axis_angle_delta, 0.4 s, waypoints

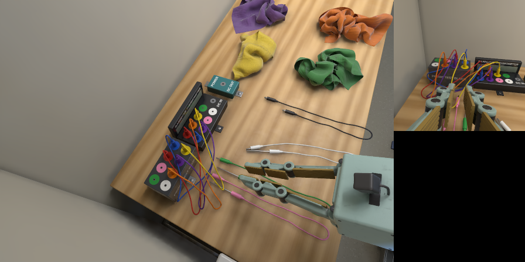R 841 398 131, 89 7 -45, 4 -100 -8, 20. Base. Camera 825 552 615, 34 -36 -87, -87 -47 -14

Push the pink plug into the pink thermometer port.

position: 1.2 0.4 -9.0; rotation: -0.86 -0.48 0.19 5.1
base: 0.0 0.0 0.0
